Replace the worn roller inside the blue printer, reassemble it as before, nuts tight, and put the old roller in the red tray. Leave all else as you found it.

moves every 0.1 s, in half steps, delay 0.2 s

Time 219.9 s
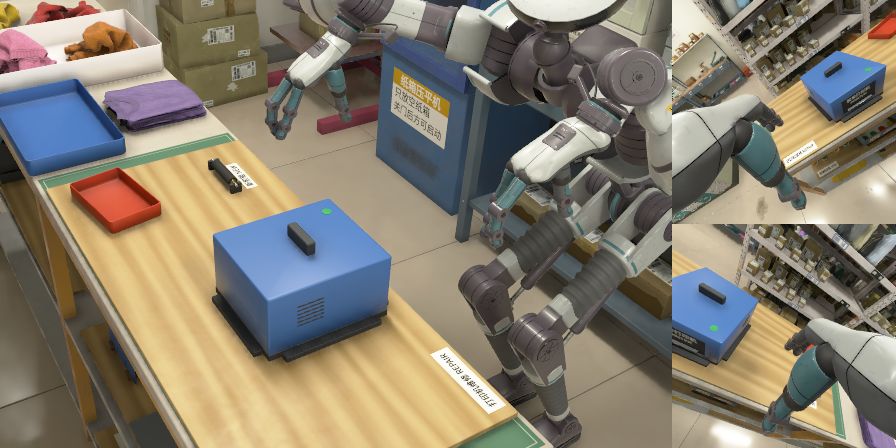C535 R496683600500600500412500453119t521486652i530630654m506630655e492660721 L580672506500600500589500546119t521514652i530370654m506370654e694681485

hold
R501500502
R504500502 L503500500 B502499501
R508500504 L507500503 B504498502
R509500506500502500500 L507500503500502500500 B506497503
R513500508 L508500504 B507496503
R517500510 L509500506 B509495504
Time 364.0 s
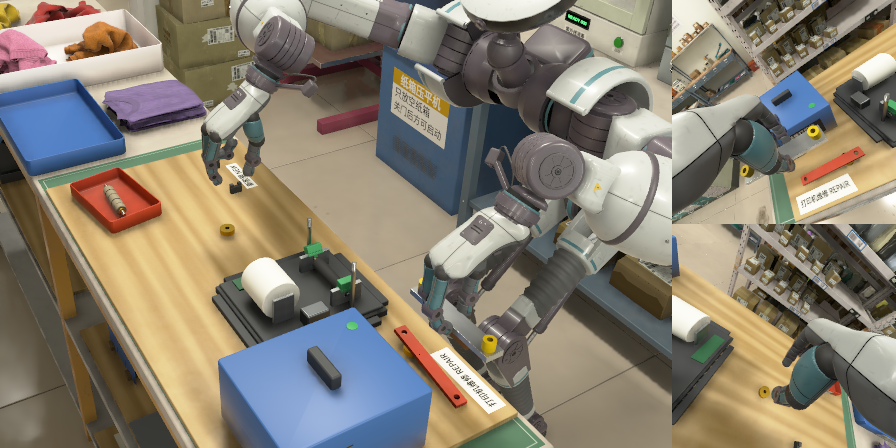C535 R462696574497600504414499449025t521527653i522590655m509554592e465646699 L550694477500600500585500552025t521465656i531419657m504419657e681677488

R586500431516502512500e525458372
R585502432516502512500e534462371
R585502432516502512500e541466372
R581508437516502512500e545472380
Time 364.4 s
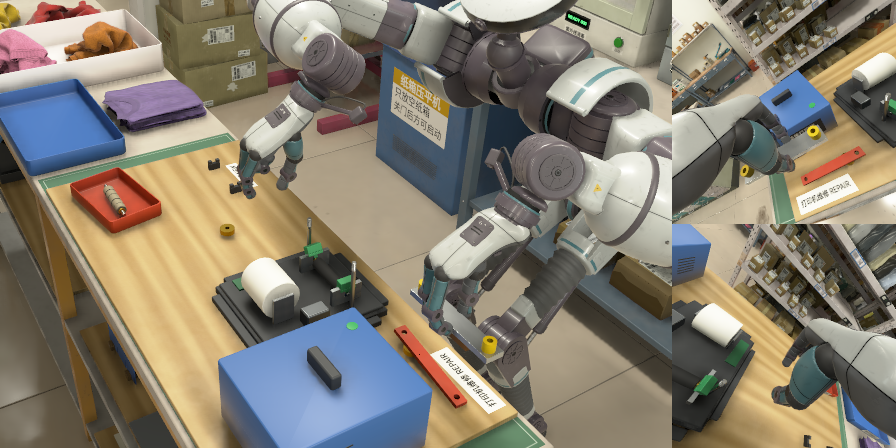C535 R479695560488598516413497450025t521527653i522590655m509554592e468637674 L550694477501600500585500552025t521465656i531419657m504419657e681677488

R573514443513500513500e546484388
R553534466511500509500e531498422
R529550490508500506500
R507552508
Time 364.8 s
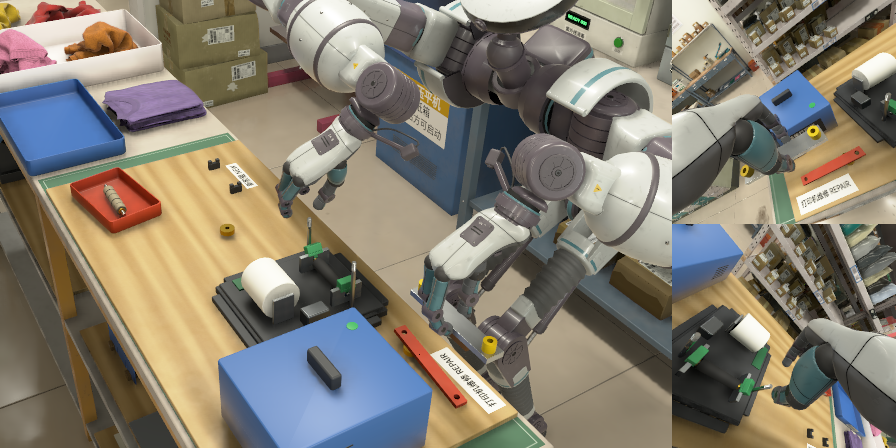C535 R496697547479594526413495451025t521527653i522590655m509554592e478631648 L550694477500600500585500552025t521465656i531419657m504419657e681677488

R496542515
R493522512
R496506505
R500500500
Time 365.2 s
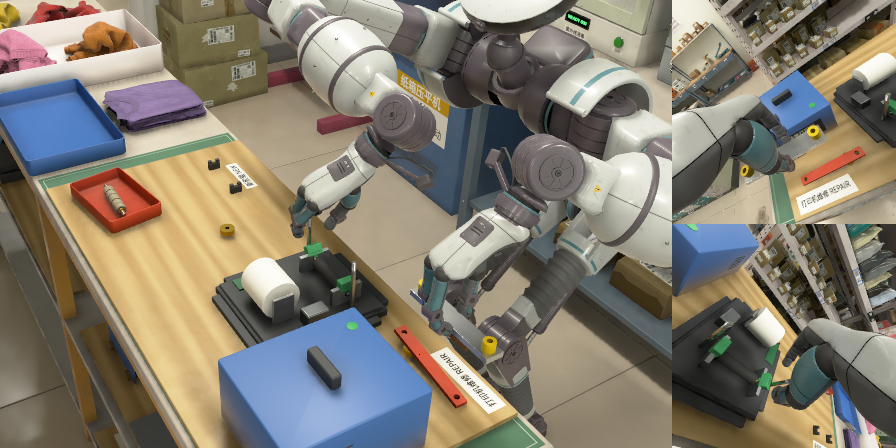C535 R499706546477593530413494451025t521527653i522590655m509554592e478634642 L550694477500600500585500552025t521465656i531419657m504419657e681678488

hold
R500504500
R500518500
R500532500
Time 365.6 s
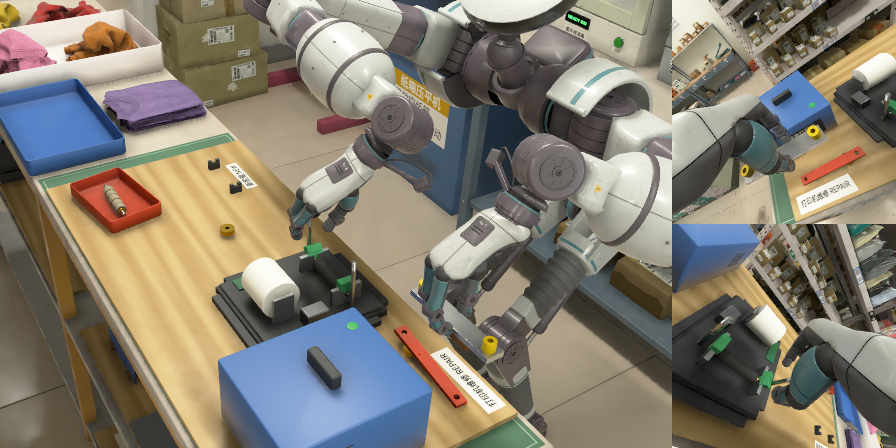C535 R499708547477593530413494451025t521527653i522590655m509554592e478635642 L550694477500600500585500552025t521465656i531419657m504419657e681678488

R500540500e497516490
R500538500e499512492
R502522501
R502508501
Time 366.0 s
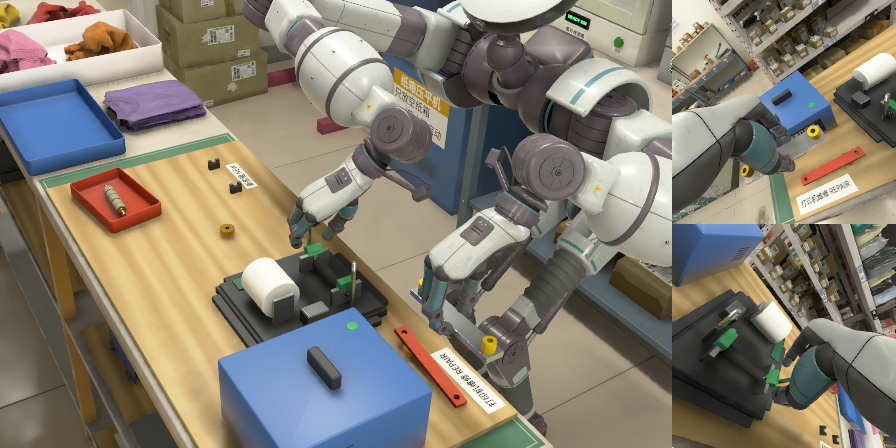C535 R499714547477593530413494451025t521527653i522590655m509554592e477638641 L550694477500600500585500552025t521465656i531419657m504419657e681678488

hold
hold
Rt500502500i500498500
R499500502t500505500i500495500
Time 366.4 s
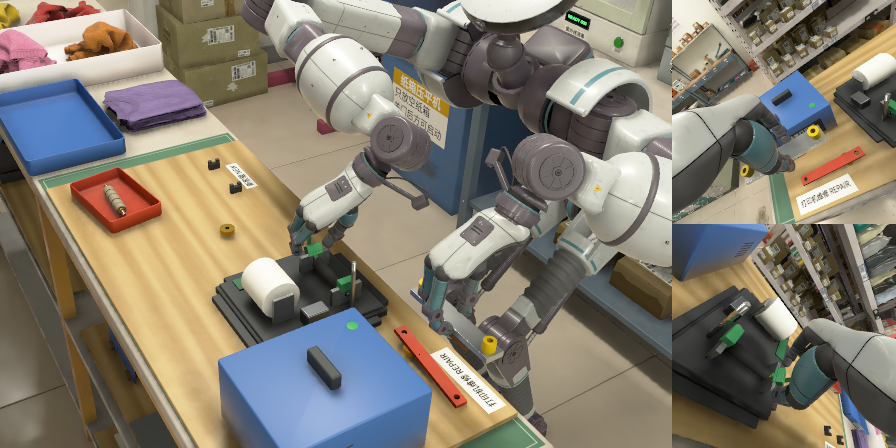C535 R499716547477593530413494451025t521527653i522590655m509554592e477639641 L550694477500600500585500552025t521465656i531419657m504419657e681678488

Rt500505500
Rt500505500i500495500
Rt500504500i500495500
Rt500504500i501495500
Rt500504500i501495500
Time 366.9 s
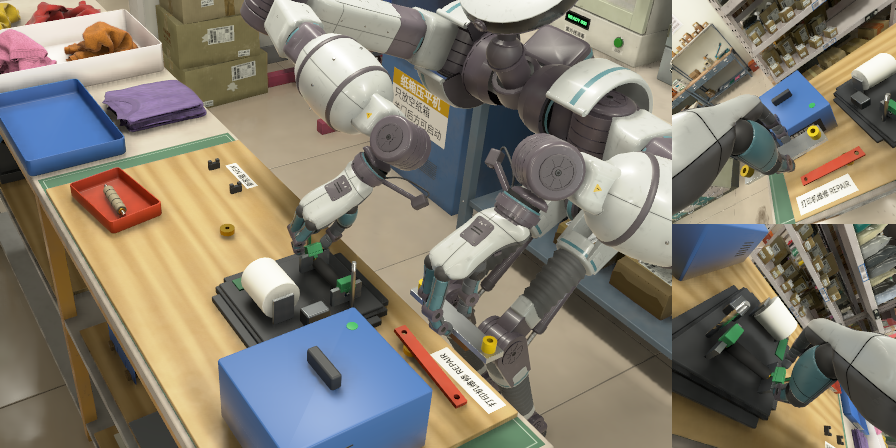C535 R499716548477593530413494451016t521532653i523584655m509554592e477639641 L550694477500600500585500552025t521465656i531419657m504419657e681678488

Rt500501500i500498500
Rt501504499i501495499m500500499
Rt501509497i501490497m500500496
Rt501511497i502488497
Rt501511497m500500496
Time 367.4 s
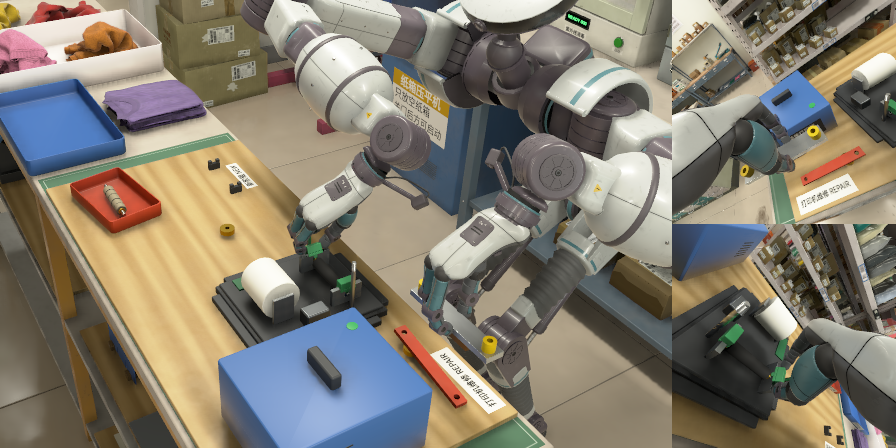C535 R499716548477593530413494451013t521534654i523581655m509554592e477639641 L550694477500600500585500552025t521465656i531419657m504419657e681678488

Rt501512497i502488497m500500496
Rm500500496
Rm500500496
hold
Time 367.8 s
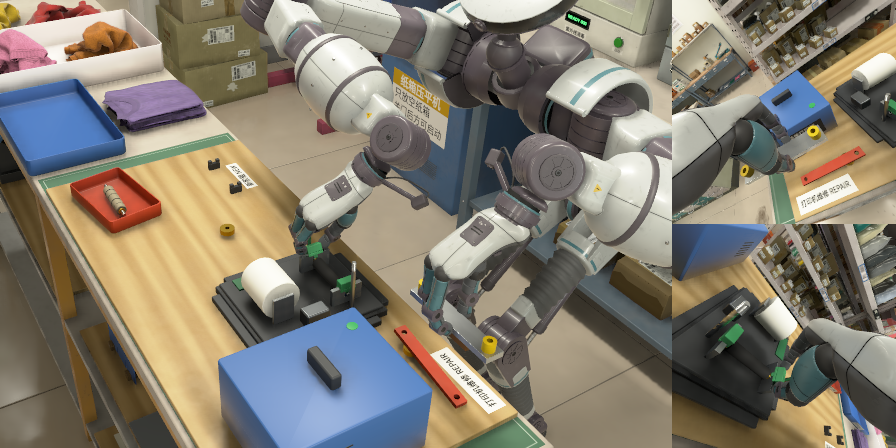C535 R499716548477593530413494451012t522535653i524580655m509554588e477639641 L550694477500600500585500552025t521465656i531419657m504419657e681678488

Rm500500496
hold
hold
Rm500501498
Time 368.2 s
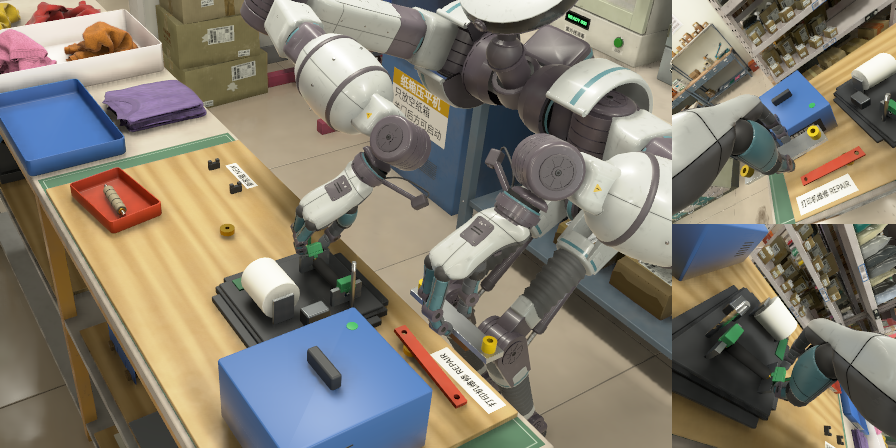C535 R499716548477593530413494451012t521535653i524580655m509554582e477639641 L550694477500600500585500552025t521465656i531419657m504419657e681678488

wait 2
R498500499503500500500
R500500497504500501500
R501500498503500502500
R501500498503500502500
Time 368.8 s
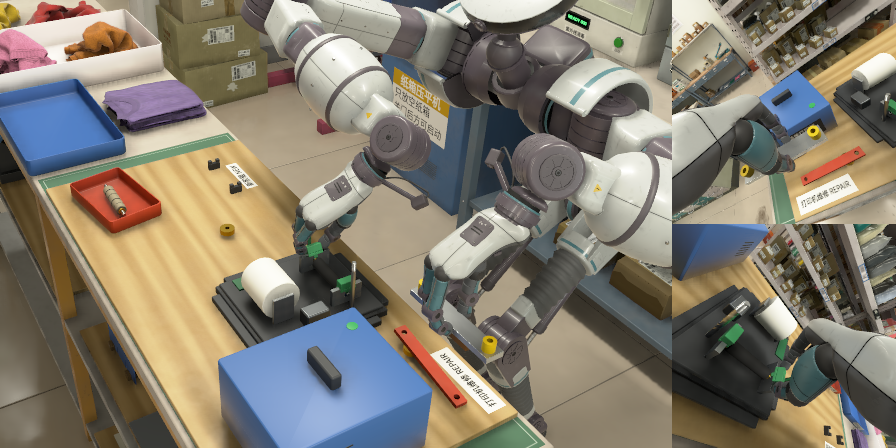C535 R499716547477592530413494451012t521535653i524580655m509555579e477639641 L550694477500600500585500552025t521465656i531419657m504419657e681678488

R501500498503500502500
R501500498503500502500
R501500498503500502500
R501500498503500502500
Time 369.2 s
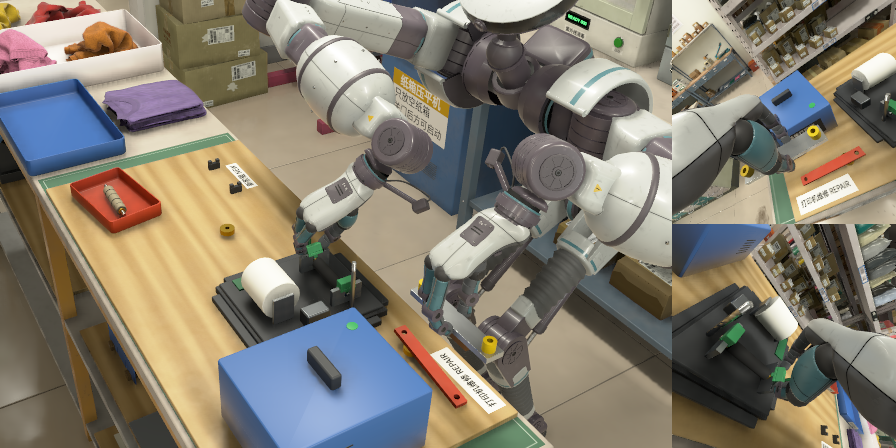C535 R499716547475591533413494450012t521535653i524580655m509555579e478638639 L550694477500600500585500552025t521465656i531419657m504419657e681678488

R500500500503500502500
R500500500504500501500
R501500498504500501500
R501500498503500502500
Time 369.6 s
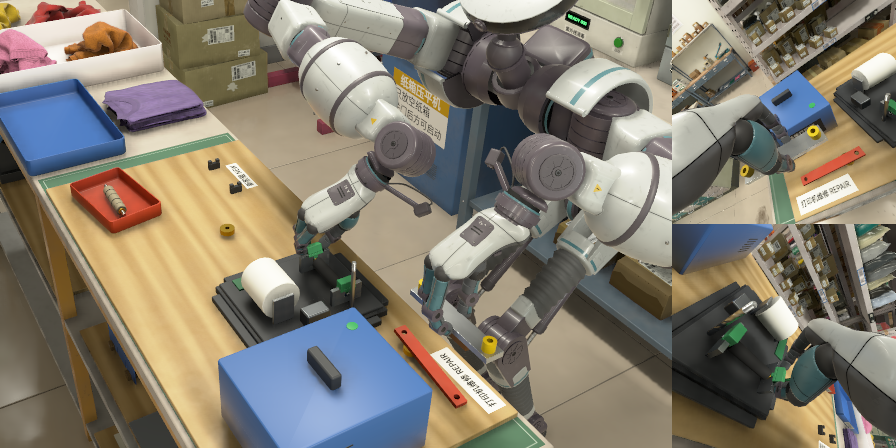C535 R499716547474590535413494450012t521535653i524580655m509555579e479638637 L550694477500600500585500552025t521465656i531419657m504419657e681678488

R501500498503500502500
R501500498503500502500
R501500498503500502500
R501500498503500502500
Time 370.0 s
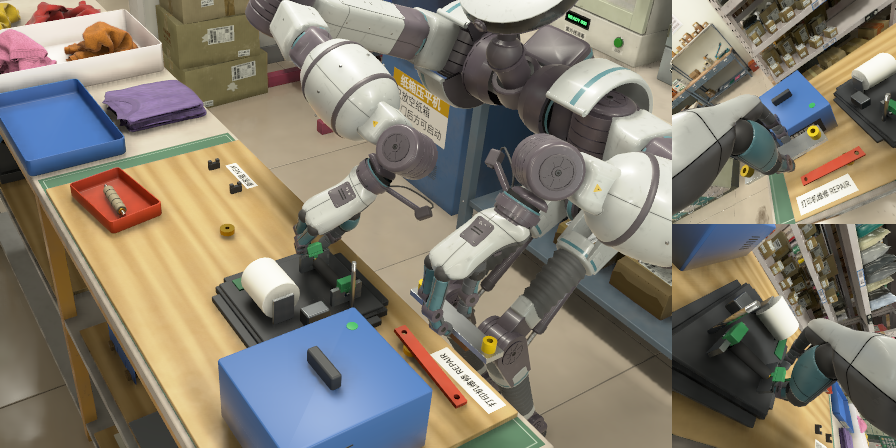C535 R499716547473589537413494450012t521535653i524580655m509555579e480638635 L550694477500600500585500552025t521465656i531419657m504419657e681678488

R500498497503500502500
R500498497504500501500t502512498m500501499
R501500498504500501500
R501500498503500502500
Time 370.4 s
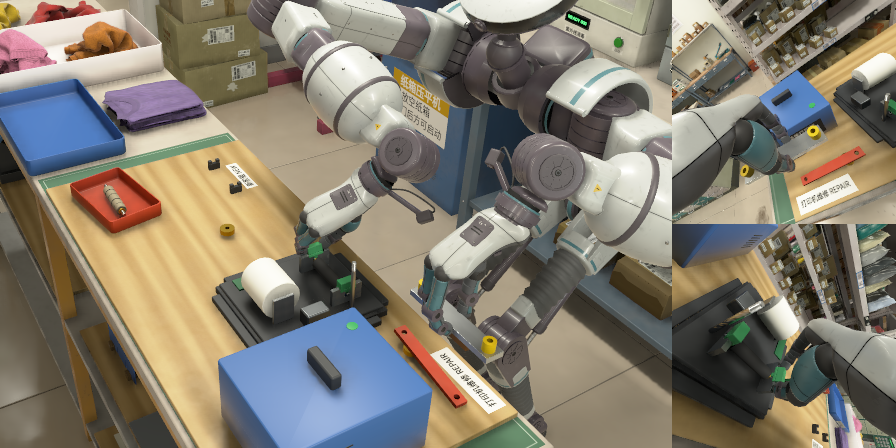C535 R499716547471587539414494450012t521535653i524580655m509555579e481637634 L550694477500600500585500552025t521465656i531419657m504419657e681678488

R501500498503500502500
R501500498503500502500
R500500500503500502500
R500500500503500502500
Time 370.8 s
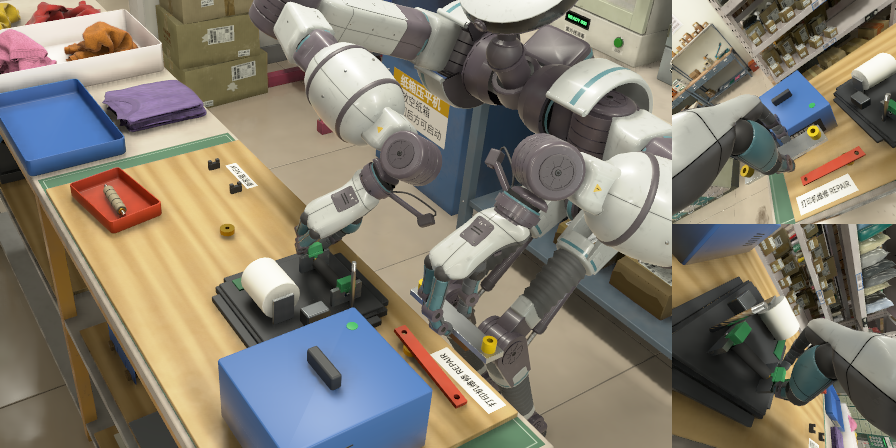C535 R499716546470586542414495450013t522535653i524580655m509556579e482637632 L550694477500600500585500552025t521465656i531419657m504419657e681678488

R501500498
R501500498503500502500
R500500497504500501500
R500500497504500501500
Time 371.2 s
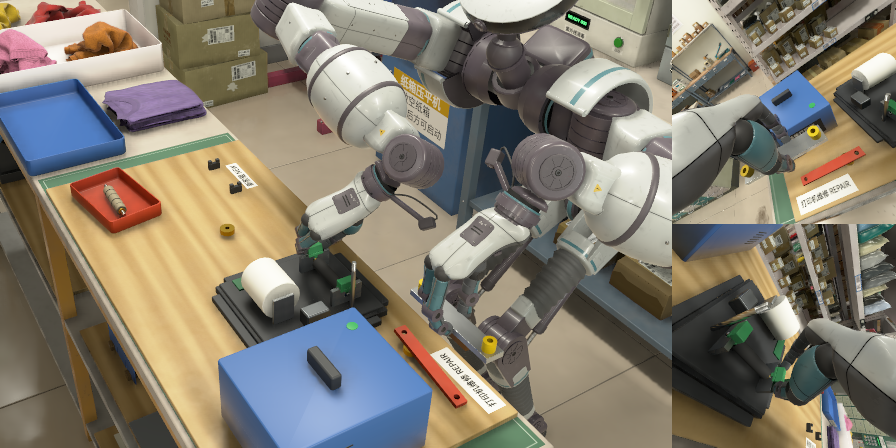C535 R499716546469584544414494450013t522535653i524580655m509556579e483637631 L550694477500600500585500552025t521465656i531419657m504419657e681678488

R501500498503500502500
R501500498503500502500
R501500498503500502500
R500500500503500502500
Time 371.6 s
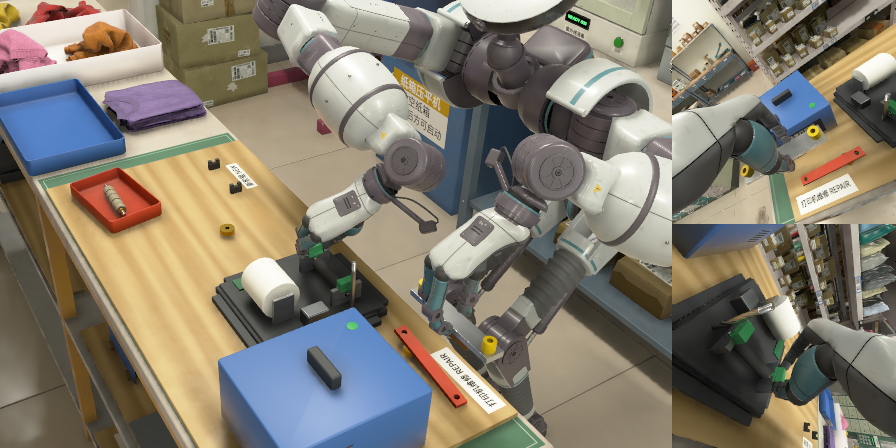C535 R499716546468583546414495450013t522535653i524580655m509556579e484637629 L550694477500600500585500552025t521465656i531419657m504419657e681678488

hold
hold
R500500497502500501500
hold
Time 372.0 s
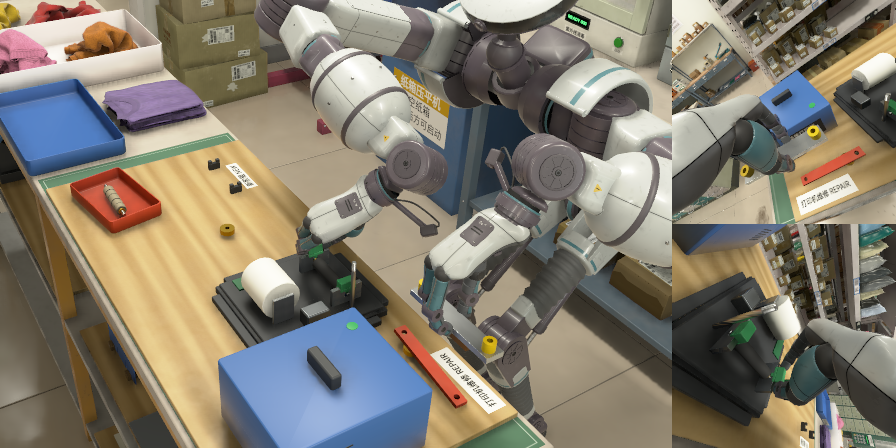C535 R499716546467581548414494450013t522535653i524580655m509556579e485636628 L550694477500600500585500552025t521465656i531419657m504419657e681678488

R501502498503500502500
R501502498503500502500
R500500497504498501500e509492492
R500500497504498501500
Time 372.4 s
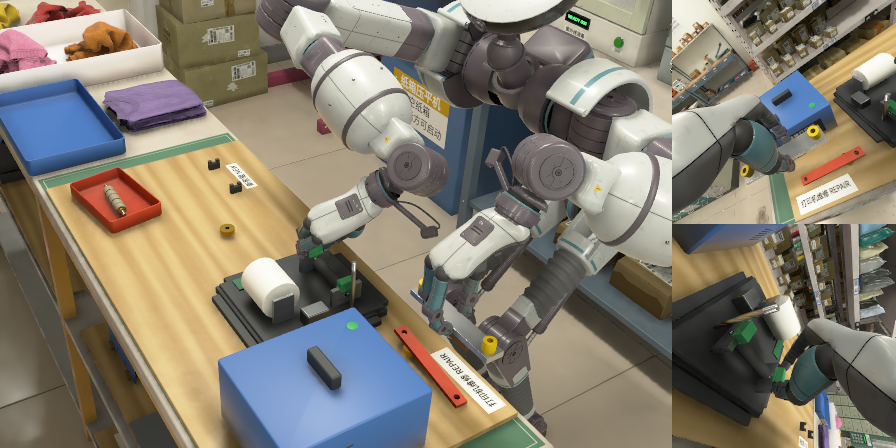C535 R499716546466580549414494450013t522535653i524580655m509556579e486636627 L550694477500600500585500552025t521465656i531419657m504419657e681678488

R501500498503500502500
hold
R498500499503500502500
R501500498503500502500
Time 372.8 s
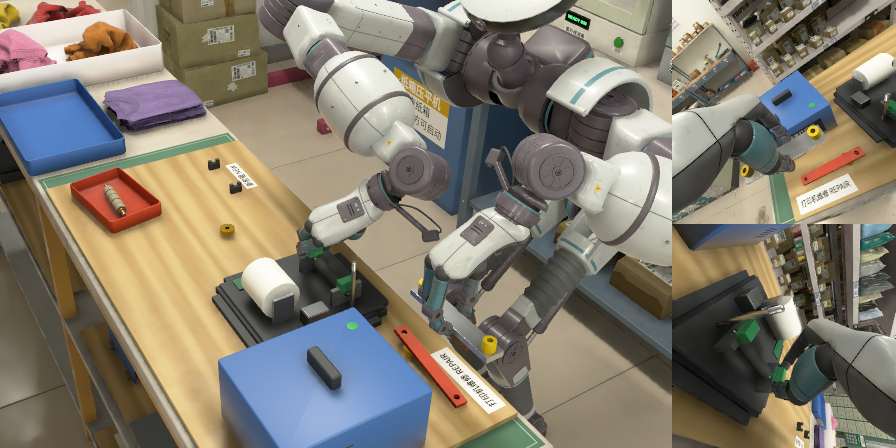C535 R500716546465578552414495449013t522535653i524580655m509556579e487635625 L550694477500600500585500552025t521465656i531419657m504419657e681677488

R501502498503500502500t503512497i501490497
R501502498503500502500
R501500498503500502500
R500500497503500502500
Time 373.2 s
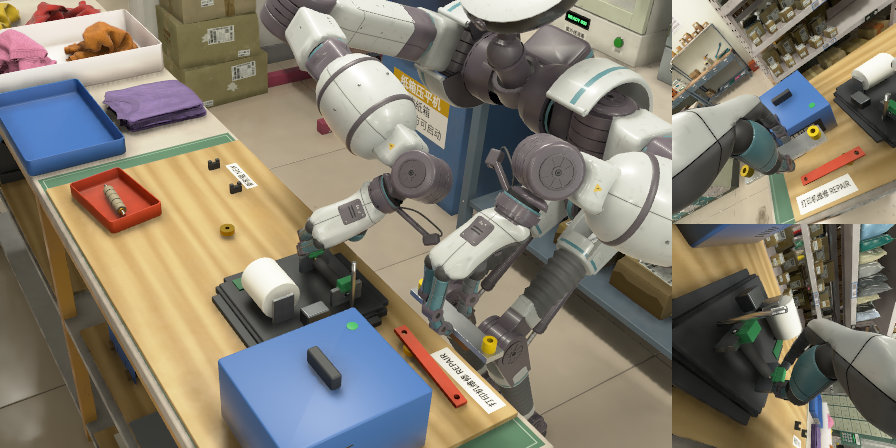C535 R500716546464576553414495449013t522535654i524580655m509556579e488635624 L550694477500600500585500552025t521465656i531419657m504419657e681677488

R500500497503500502500
R500500497503500502500
R500500497503500502500
R501502498503500502500
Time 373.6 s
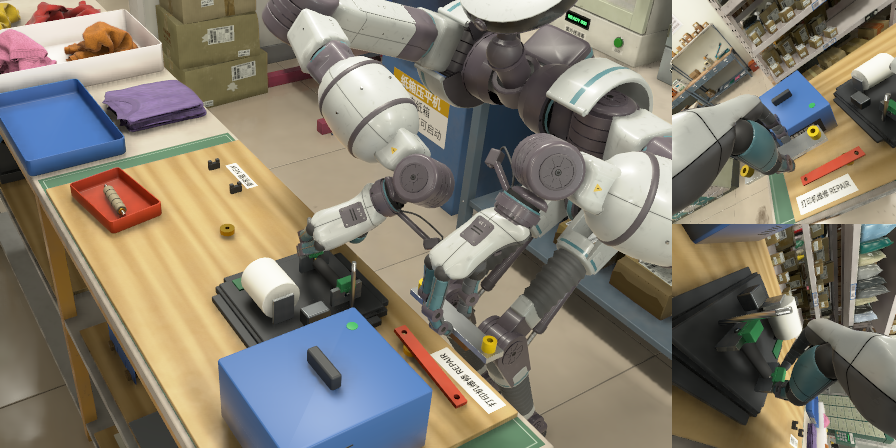C535 R500716546462574555414495449013t522535653i523580655m509556579e490635622 L550694477500600500585500552025t521465656i531419657m504419657e681677488

R501502498503500502500
R500500497503500502500
R500500497503500502500
R500502497503500502500
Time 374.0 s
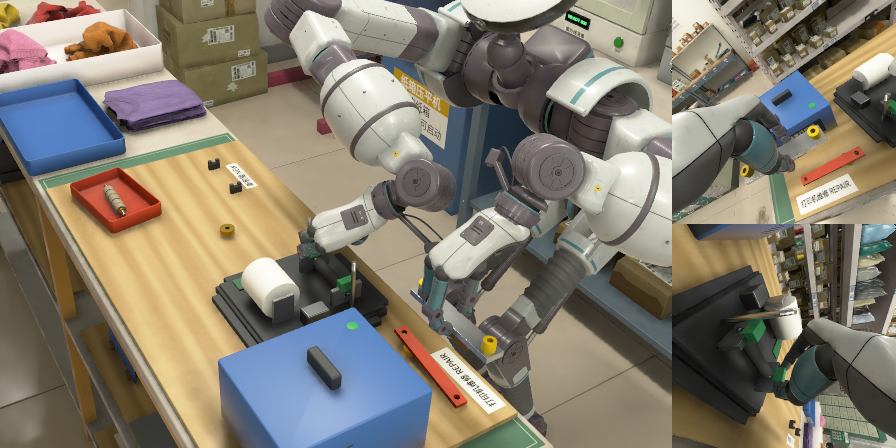C535 R500716545461572557414494449013t522535653i523580655m509556579e491635620 L550694477500600500585500552025t521465656i531419657m504419657e681677488

R501502498503500502500
R500502500503500502500
R498502499503500502500
R500502497503500502500e497516495
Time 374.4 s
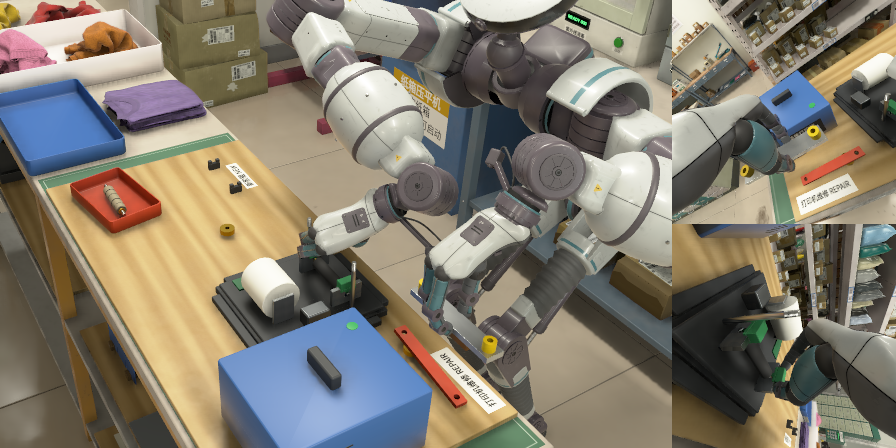C535 R500717545460570559414495449013t522535653i523580655m509556579e492635619 L550694477500600500585500552025t521465656i531419657m504419657e681677488

R500500497503500502500e491526495
R500502497e491526495
R501502498503500502500
R501502498503500502500
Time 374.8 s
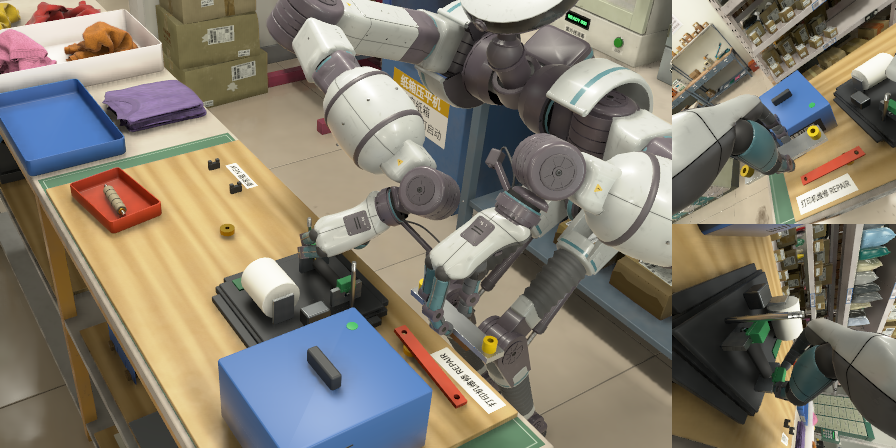C535 R500717545459568561414494449013t522535653i523580654m509556579e491638618 L550694477500600500585500552025t521465656i531419657m504419657e681678488

R500502497503500502500
R500502497503500502500
hold
hold
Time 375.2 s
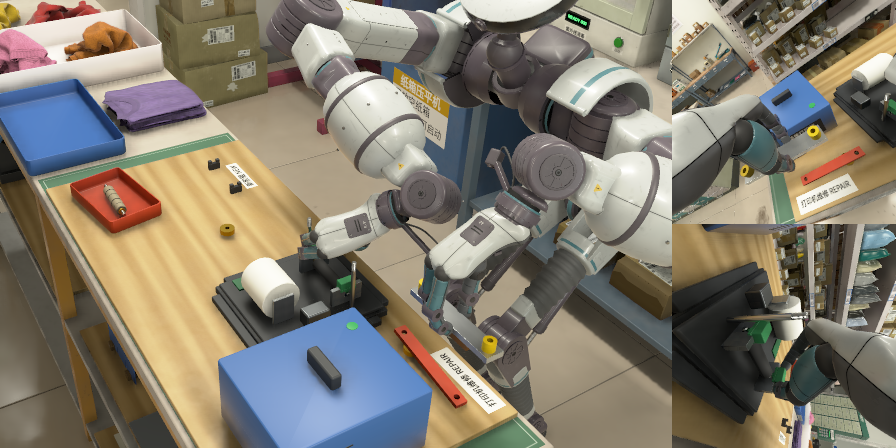C535 R500717545458566563414495449013t522534653i523580654m509556579e492640617 L550694477500600500585500552025t521465656i531419657m504419657e681677488

R500500500t502506499i501495499
Rt501500500i500499500e506490499
R498500499499500502500t500499500i500501500
R500500500499502502500t500499500
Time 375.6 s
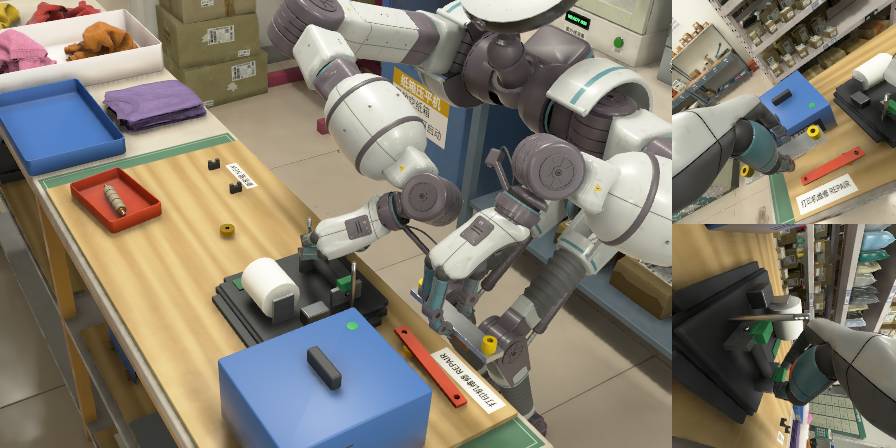C535 R500717545458565563414494449013t522534653i523580655m509556579e492640616 L550694477500600500585500552025t521465656i531419657m504419657e681677488

R500500500499502502500i500501500
R500496500t501499500i500501500
R500476500494500498500t501495500i499505500m500500501
R500452500488500493500t501492500i499507500m500499506e493464531
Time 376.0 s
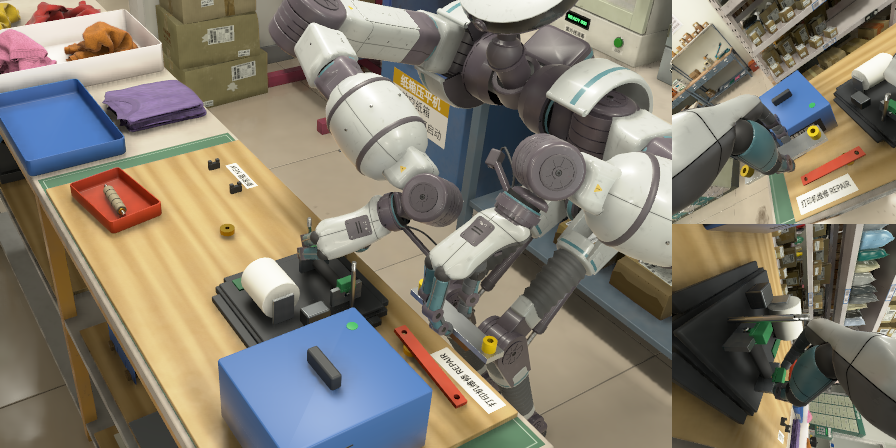C535 R500717545458565563414493449016t521533653i523581655m509556579e493639616 L550694477500600500585500552025t521465656i531419657m504419657e681678488

R500424500480498487500t500495500m500500507e487448551
R499406502474498482500m500500507e478450567
R488418508474498482500m500500507e468468572
R475446518477498484500i500501500m500500503e461486574
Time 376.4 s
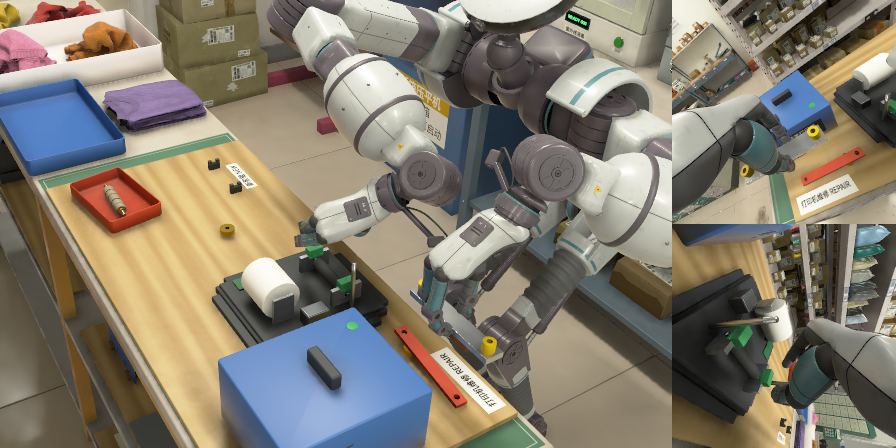C535 R500708544461572557414493449025t522526654i522588655m509555583e492632621 L550694477500600500585500552025t521465656i531419657m504419657e681678488

R451474533478500483500m500500503e446504593
R429486548475500480500m500500502e432518620
R411496560469500478500e427532643
R406498566467500477500m500500502e431544654
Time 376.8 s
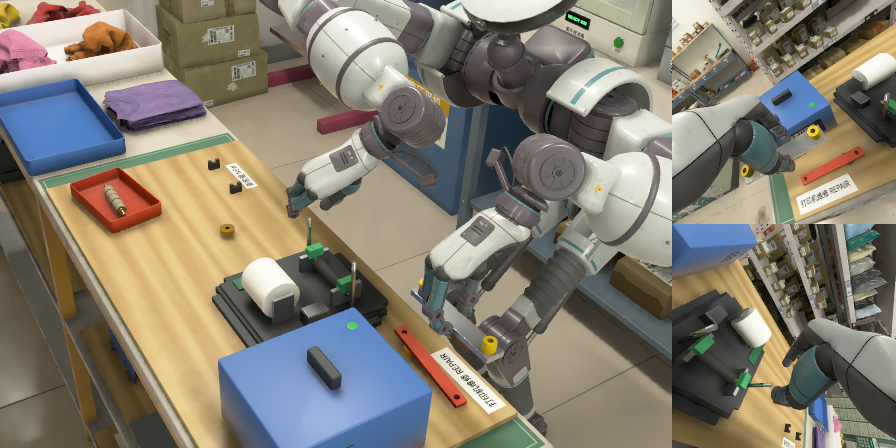C535 R496695547470586542414495449026t522526654i522589655m509555589e483628639 L550694477500600500585500552025t521465656i531419657m504419657e681678488

R405498568467500477500e441554658
R406502566467498477500m500499502e454558660
R408516567471498479500e466564655
R414532567475500480500e478566636
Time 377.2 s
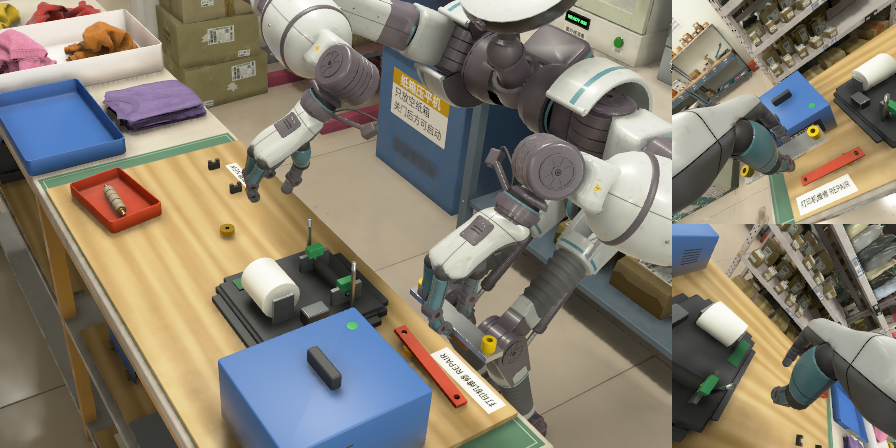C535 R477695560485597521414498450026t522526654i522590655m509555591e469637670 L550694477500600500585500552025t521465656i531419657m504419657e681677488

R430556565483500486500
R448572556489500491500
R469568539
R483550525
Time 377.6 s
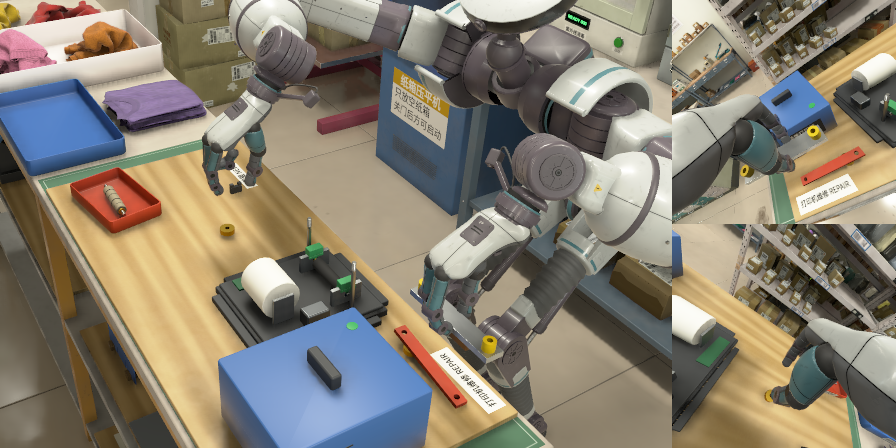C535 R459701573498600503414500449026t522526654i522590655m509554593e463651699 L550694477500600500585500552025t521465656i531419657m504419657e681678488

R494526513e500510516
Re501500506
R500498500
hold
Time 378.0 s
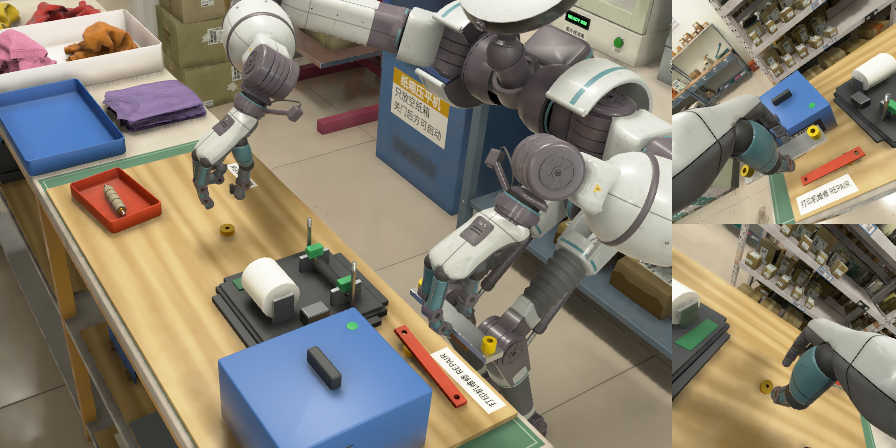C535 R455713579500600501414501449026t522526654i522590655m509554593e463658708 L550694477500600500585500552025t521465656i531419657m504419657e681677488

hold
R500500500
Rt499499500i500502500m500500501
Rt499491502i501512502m499500513
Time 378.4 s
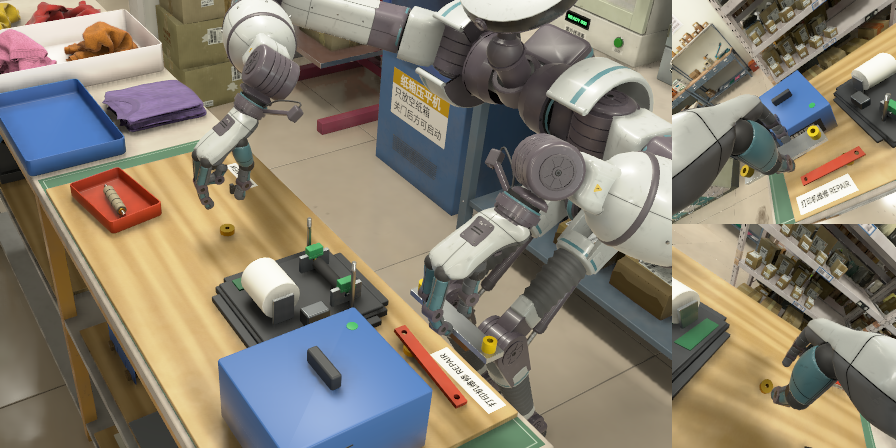C535 R455713579500600501414501449026t522526654i522590655m509554593e463658708 L550694477500600500585500552025t521465656i531419657m504419657e681677488

Rt499477501i501524501m498518541
Rt500467499i503532499m496545556
Rt501469497i505527497m498570546
Ri506517497m499551522
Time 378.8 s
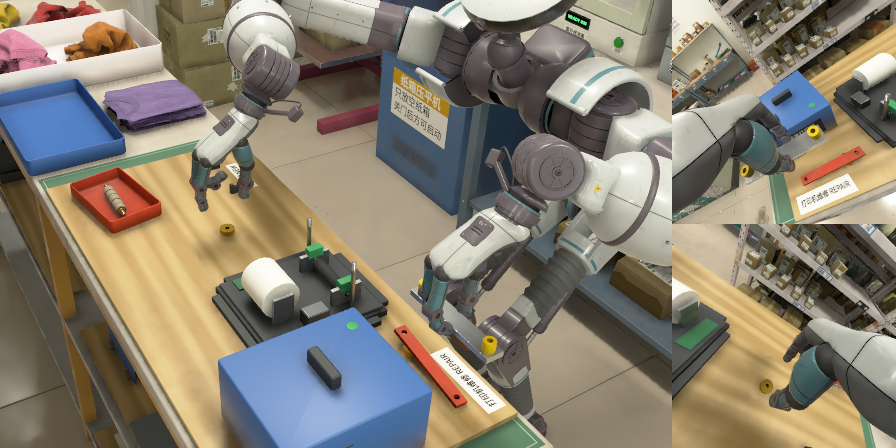C535 R455713579500600501414500449041t521517655i523602657m508555610e463658708 L550694477500600500585500552025t521465656i531419657m504419657e681677488

Rm501531502
Rm500515499
Rt500499500m500510499
Rt500506501i501494501m500496500 L498498503
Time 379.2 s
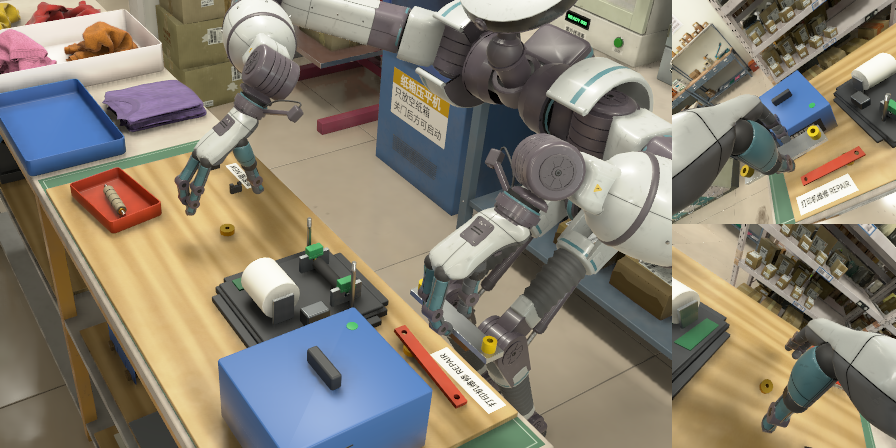C535 R455713579500600501414500449119t522487652i529630653m506623655e463658708 L550694477500600500585500552025t521465656i531419657m504419657e681677488

R500504500t500510501i500491501m500489500 L490498515
R500508500t500513501i500489501m500488500 L479500529
R500510500t500512501i500490500m500490500 L463500550
R499510502i500490500m500490500 L449500567
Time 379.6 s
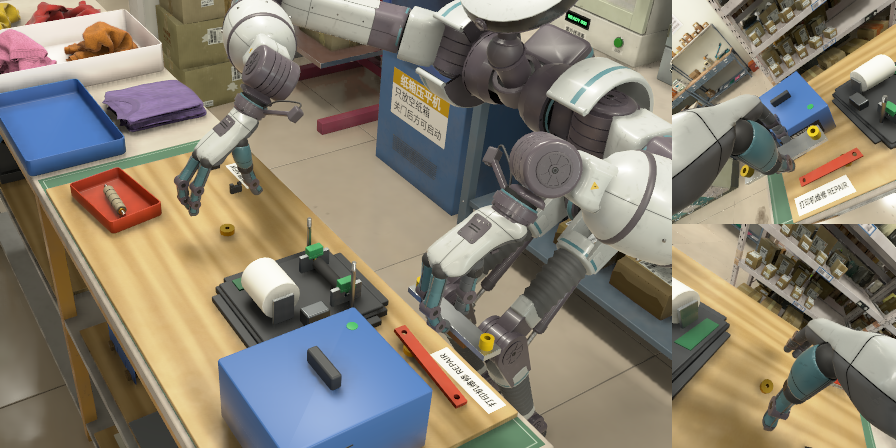C535 R455713579500600501414500449113t522490652i530624654m506623654e463658708 L549694478500600500585500552025t521465656i531419657m504419657e680677487

R499510502i500489500m500489500 L442498576
R499510502t499501498i500489500m500489500 L441500581
R500510500t499504499i500489500m500489500 L441500581e418492481
R500510500t500508500i500489500m500489500 L440500582e414492483
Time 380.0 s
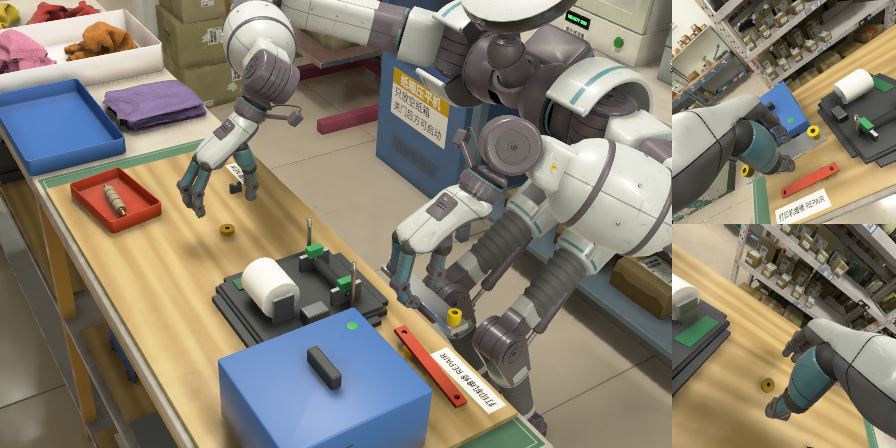C535 R454715579500600501414500449085t522503654i530609655m506608654e463659708 L538694493500600500585500552025t521465656i531419657m504419657e669677483

R500510500t500510500i500489500m500495500 L440496582e409488486
R500510500t500511500i500495500m500495500 L440498582
R500510500t500510500i500496500m500496500 L440498582
R500510500t500503500i500499500m500499500 L441500581
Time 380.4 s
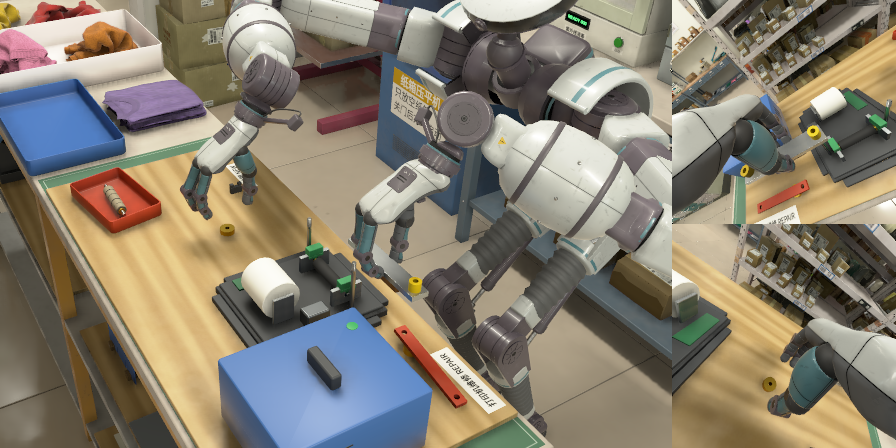C535 R454717579500600501414501449064t521511654i530595655m506597654e462660708 L525694511501600500585500552025t521465656i531419657m504419657e651676480

R500510500t500501500i500496500m500498500 L441500581e398488503
R500510500i500499500e500498503 L442502579e403486507
R502508501t500504500 L451508568e416492510
R500506500t500506500 L463518553e436500510
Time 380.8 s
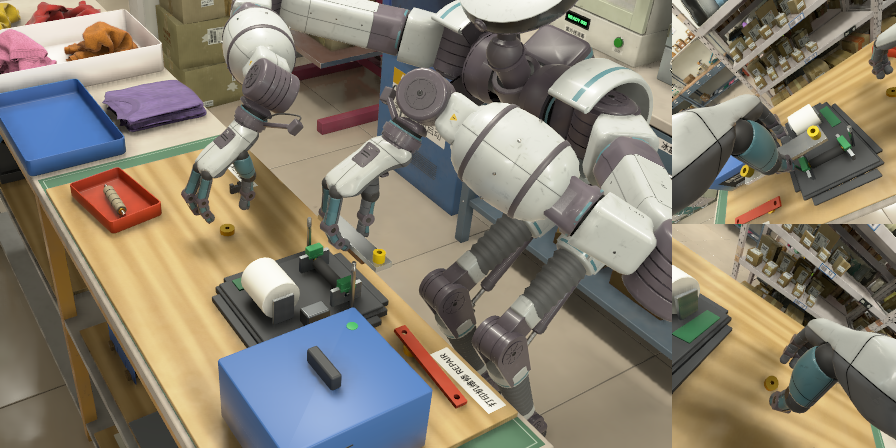C535 R455719579500600501414501449056t521517654i529593655m506595654e462662708 L514694526501600500585500552025t521465656i531419657m504419657e629674479

Ri500498500m500499500 L479530532
Rt500501500i500501500m500501500 L489534517
Rt500501500m500501500 L496522505
hold
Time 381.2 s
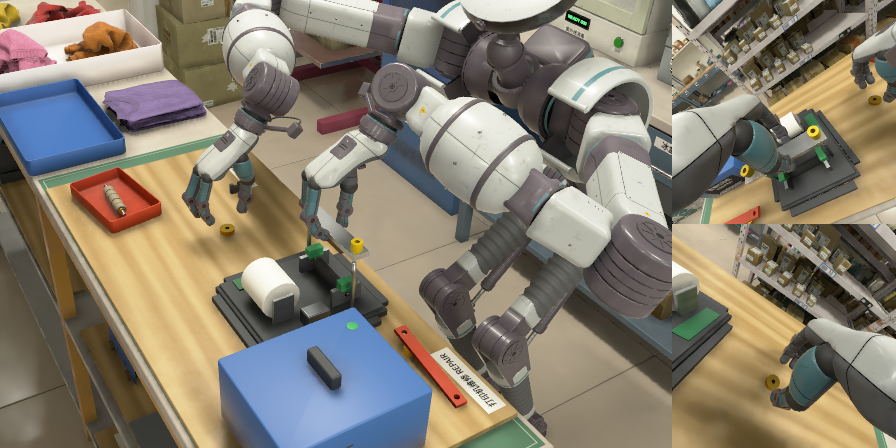C535 R454721579500600501414501449049t521522654i529592655m506593654e462661708 L506699538501600500585499552025t521465656i531419657m504419657e615674481

hold
Rm500499500
hold
L500502500502500497500
L500504500504500495500
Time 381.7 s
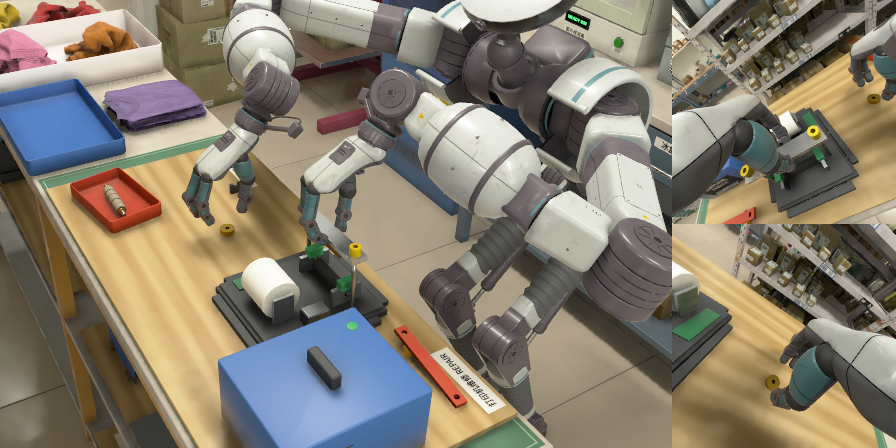C535 R454721579500600501414500449051t522523654i530593655m506594654e462661708 L505700539500600500585500552025t521465656i531419657m504419657e615676481

L498510499
L498516499
L500520500
L500516500
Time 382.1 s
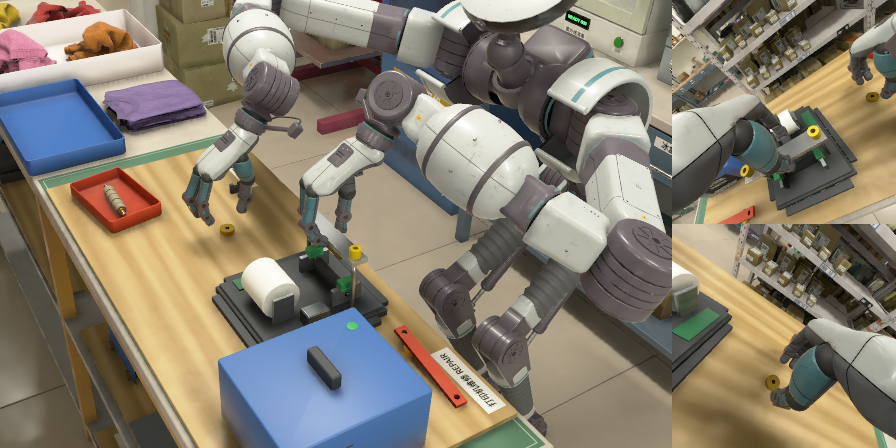C535 R454721579500600501414500449050t522523654i530593655m506593654e462661708 L505702539503600502585497552025t521465656i531419657m504419657e614676481

L500510500
hold
hold
hold
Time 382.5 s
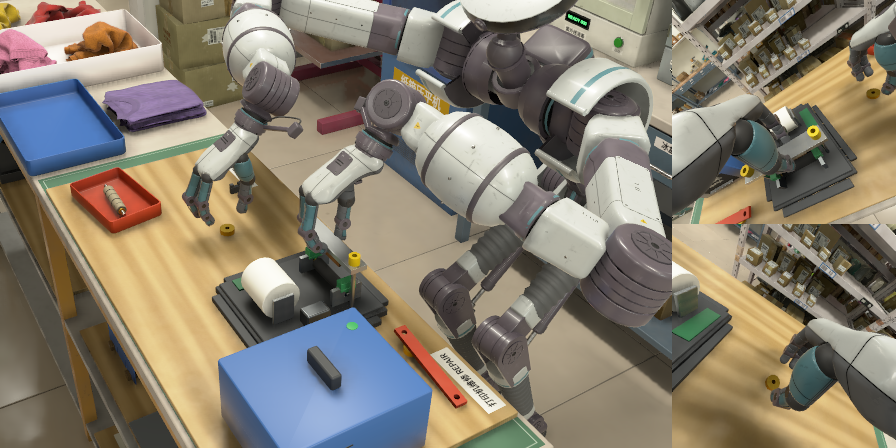C535 R454721579500600501414500449050t522523654i530593655m506593654e462661708 L505705539502600502585497552025t521465656i531419657m504419657e615678481

L500500500
L500502500
L499504502
L499504502500502500500
L500506500
L500504500
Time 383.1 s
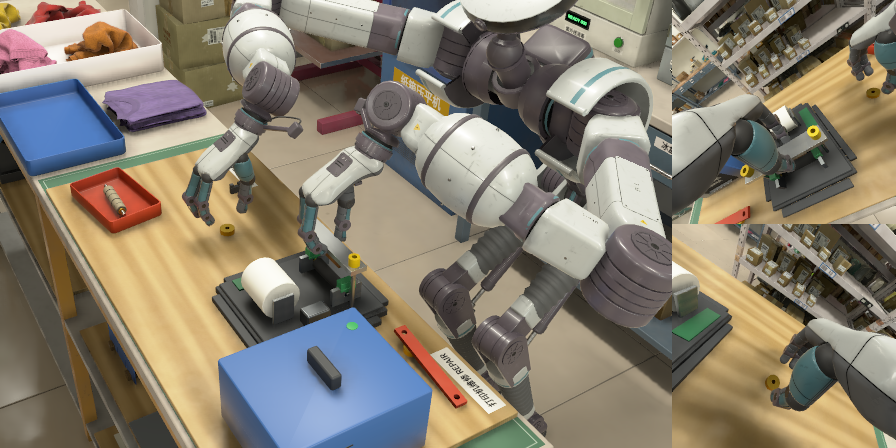C535 R454721579500600501414500449050t522523654i530593655m506593654e462661708 L505706539502600502585497552025t521465656i531419657m504419657e615678481

L502504501
L502504501
L501504498
L501504498
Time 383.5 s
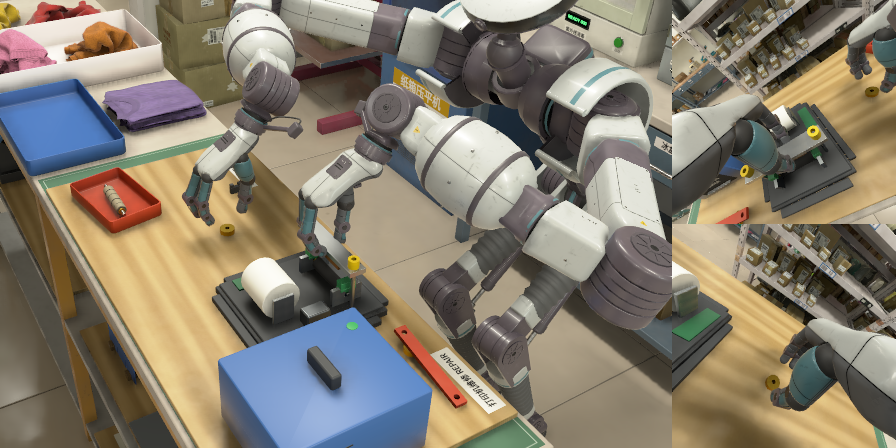C535 R454721579500600501414500449050t522523654i530593655m506593654e462661708 L505707539502600502586497551025t521465656i531419657m504419657e615679481

L500506500
L500508500
L500510500
L500510500e503498500
